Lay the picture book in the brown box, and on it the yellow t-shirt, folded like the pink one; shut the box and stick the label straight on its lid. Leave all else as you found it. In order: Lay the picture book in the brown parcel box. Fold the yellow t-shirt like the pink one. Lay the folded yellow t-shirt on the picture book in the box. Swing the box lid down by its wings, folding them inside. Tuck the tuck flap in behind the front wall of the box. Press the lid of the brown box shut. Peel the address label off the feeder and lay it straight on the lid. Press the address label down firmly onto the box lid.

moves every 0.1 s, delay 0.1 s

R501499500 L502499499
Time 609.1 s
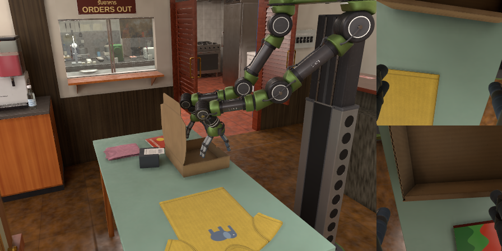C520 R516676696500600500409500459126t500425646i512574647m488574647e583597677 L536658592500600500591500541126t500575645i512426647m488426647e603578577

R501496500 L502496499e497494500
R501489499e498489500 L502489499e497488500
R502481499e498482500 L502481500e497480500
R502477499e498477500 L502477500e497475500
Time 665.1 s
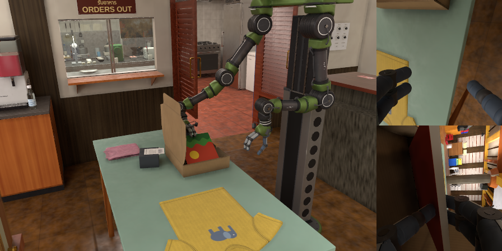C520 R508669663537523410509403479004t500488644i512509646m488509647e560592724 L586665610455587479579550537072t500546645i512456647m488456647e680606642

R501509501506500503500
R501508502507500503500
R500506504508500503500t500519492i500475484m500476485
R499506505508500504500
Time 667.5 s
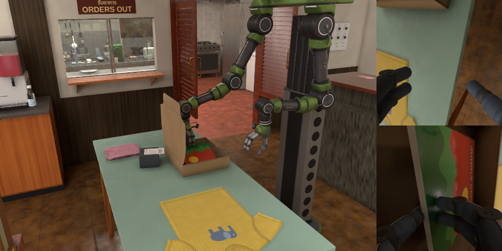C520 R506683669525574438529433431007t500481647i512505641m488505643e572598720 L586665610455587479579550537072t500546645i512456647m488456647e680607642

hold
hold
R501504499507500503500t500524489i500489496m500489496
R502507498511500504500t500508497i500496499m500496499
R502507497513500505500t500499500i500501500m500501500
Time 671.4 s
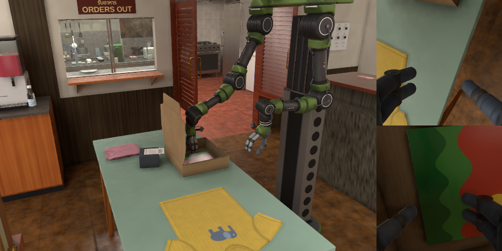C520 R506686667505599487538486409051t500466645i512534646m488534646e574595706 L586665606456588480568547557054t500536645i512464646m488464646e677607643

R502476499t500497501i500502501 L499497485510482503500t500501500i500500501m500500501
R503477499i500501500 L499497484510481502500t500504501i500497500m500497500
R503477499m500501500 L499497484510481502500
R503479499501498501500 L499498484509481502500
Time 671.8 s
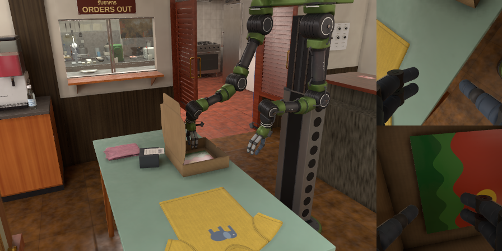C520 R507679667505599487538486409055t500463646i512536647m488535646e577597708 L586664601458589481554542573054t500536645i512465647m488465647e673608643

R504481499501496503500 L499498484509481502500
R506482498502493505500 L499498485509481502500
R508483497502491506500 L499498485509481502500
R510483496502489506500 L499497485509481502500
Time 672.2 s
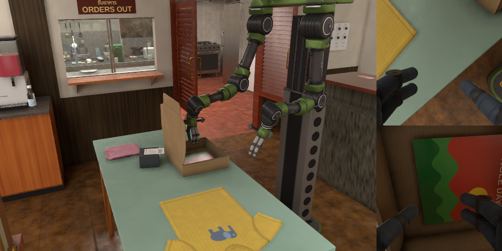C520 R508672666501599489545490411055t500463646i512535647m488536646e582600710 L585664595460590482532532589055t500537645i512464646m488464646e670608643

R512483494502489507500 L499497484509480502500
R514483493502489507500 L499498483509480502500
R516484492502489507500 L499498483508480502500
R517485492501489507500 L498498483508481502500
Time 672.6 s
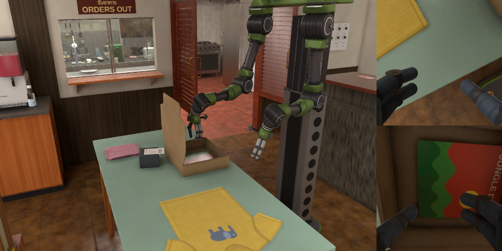C520 R512667664495599491555495417055t500463646i512535647m488536646e589603712 L584663590462591482512524596055t500537645i512464646m488464646e667608642

R518486491501489507500 L498497482508481502500
R518487491502489507500 L498498482509481502500
R518488490502489507500 L499498482509481502500
R517490491502489507500 L499498483509481502500
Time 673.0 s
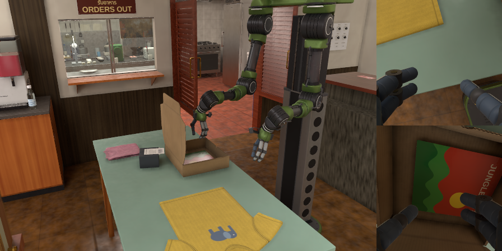C520 R518661660487599492567503426055t500463646i512535647m488536646e595605715 L584662583464592484486512598055t500537645i512464646m488464646e664609639

R517493491502489506500 L499498483508480502500
R516495491502488505500 L499497484508480501500
R516496491502487503500 L500497484508480500500
R516497490502486501500 L500498484507480500500
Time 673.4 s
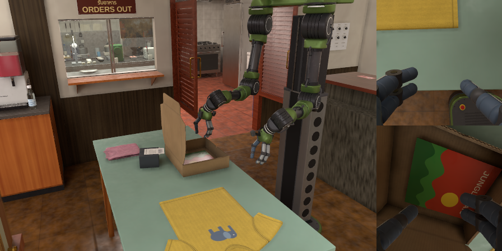C520 R523659657482598492577509436055t500463646i512535647m488536646e600606718 L583662577467593485463502593055t500537645i512464646m488464646e662609637

R516497489503486500500 L500498484507480499500
R516499489503486500500 L500498484507480499500
R516498489503486500500 L500497483507480499500
R517498489502485499500 L501498483507480499500
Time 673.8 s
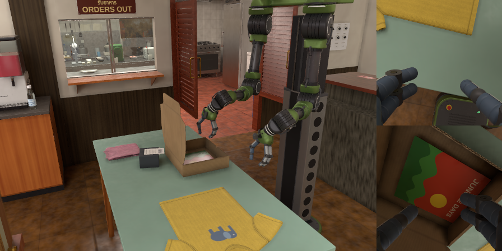C520 R528659653483598493585511449055t500463646i512535647m488536646e603607719 L583662572471595485445496583055t500537645i512464646m488464646e660609635

R517498488502485499500 L501498484507480499500
R517499488503485499500 L501498485507480499500
R516499488503486500500 L501497485507480499500
R515499488503486500500 L500498485506480499500
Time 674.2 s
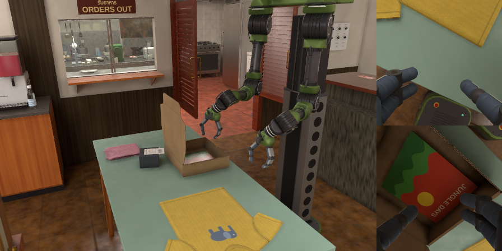C520 R534658648485599493594512467055t500463646i512535647m488536646e604607720 L583661565476596488424489565055t500537645i512464646m488464646e658609633

R514499488503486499500 L500498485506480499500
R513499489503485499500 L501499486507480499500
R512499490502485499500 L501498487507480499500
R511499490502486499500 L500498488506480498500
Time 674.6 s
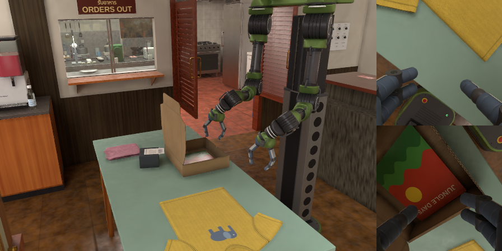C520 R538658645487599495598512482055t500463646i512535647m488536646e605607720 L584661561480597490413486547055t500537645i512464646m488464646e657609630

R510499490502486498500 L499498488505479497500
R508499490502486498500 L499499488504479497500
R508500491502486497500 L500499488504479497500
R508501491502487497500 L500499489503480496500
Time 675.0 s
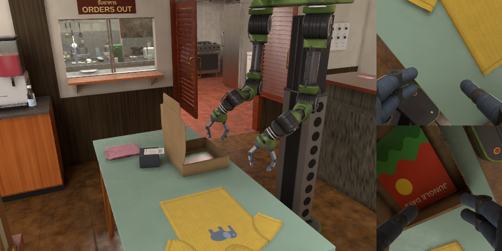C520 R542658641489599495599510499055t500463646i512535647m488536646e605607720 L583661556485599492403487523055t500537645i512464646m488464646e656609629

R508502491502487497500 L500499489504480496500
R507502492502487497500 L499499490504479496500
R507502492502486497500 L499499490504479496500
R506502493502486497500 L499499491503479496500
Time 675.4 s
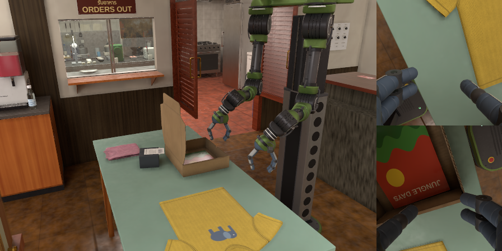C520 R544659638494600497599507515055t500463646i512535647m488536646e605607719 L583661552491599495400491498055t500537645i512464646m488464646e654608627

R506502493502487497500 L499499492503480496500
R505502494502488497500 L500499492503481496500
R504502495502489497500 L500498493503483496500
R503502496501490498500 L500499495503486497500
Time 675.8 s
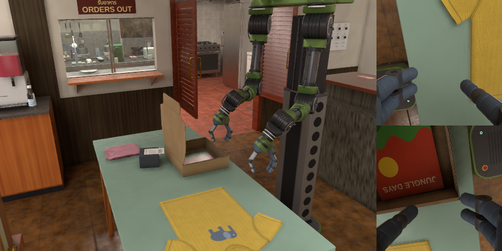C520 R546660635498600499595502530055t500463646i512535647m488536646e604607717 L583661549497600498403497474055t500537645i512464646m488464646e652608624

R502502497501492498500 L500499497502489498500
L500499499501493499500
hold
hold
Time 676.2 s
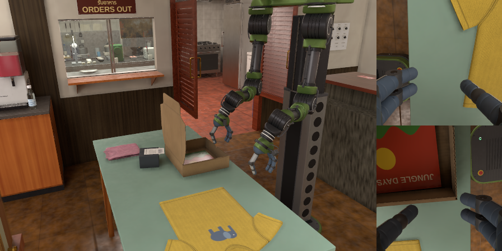C520 R547661634500600501592500538055t500463646i512535647m488536646e604607717 L583661547500600500407500462055t500537645i512464646m488464646e651608623

hold
hold
hold
R501499502 L500499502
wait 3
B501500500
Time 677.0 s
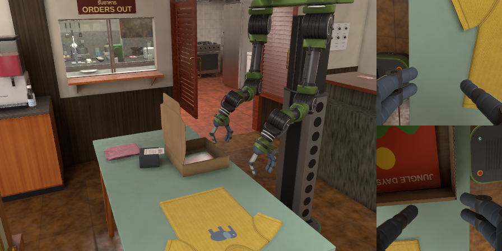C520 R547661634500600500592500538055t500463646i512535647m488536646e604607717 L583661548500600500408500462055t500537645i512464646m488464646e651608624

B505504500
B511512500
B519522500
B527530500
